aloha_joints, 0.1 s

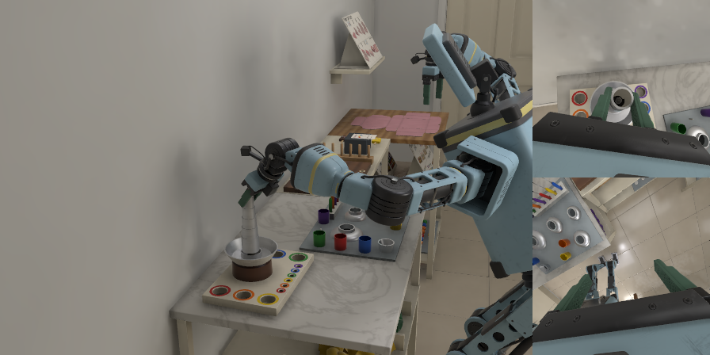R joints 160 58 -90 107 -56 115 -123, 387 -302 1196, 0 1 -100, 0 -100 -1, 110. L joints 134 79 -92 85 90 -64 3, 587 562 1056, 63 -4 -77, -6 -100 0, 33. Torso joints 392. Base. Camera -383 1779 1676, 56 -76 -34, -81 -58 -4
[2.334, 1.381, -1.614, 1.486, 1.578, -1.116, 0.047, 0.30, 2.786, 1.005, -1.577, 1.867, -0.975, 2.009, -2.143, 1.00, 0.392, 0.000, 0.000, 0.000]

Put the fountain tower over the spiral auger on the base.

[2.335, 1.381, -1.613, 1.486, 1.575, -1.119, 0.047, 0.21, 2.786, 1.005, -1.577, 1.868, -0.975, 2.009, -2.143, 1.00, 0.392, 0.000, 0.000, 0.000]
